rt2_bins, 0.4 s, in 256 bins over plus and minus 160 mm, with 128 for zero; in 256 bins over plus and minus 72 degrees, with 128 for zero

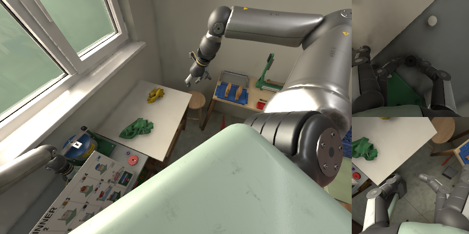R 500 -404 392, 25 0 -97, -1 -100 0, 37, tips 0 -28 145, 23 102 129, 0 26 146, -23 102 129. L 469 393 19, -29 4 -96, 16 99 0, 21, tips 0 21 144, 23 -88 140, 0 -18 146, -23 -84 142. Base. Camera 114 -39 838, 46 -30 -84, -54 -84 0

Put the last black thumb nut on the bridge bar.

0 128 128 128 128 128 128 180 128 128 128 128 128 128 128 128 128 128 128 128 131 128 159 127 125 114 243 128 128 128 128 133 130 128 128 128 128 130 128 128 128 128
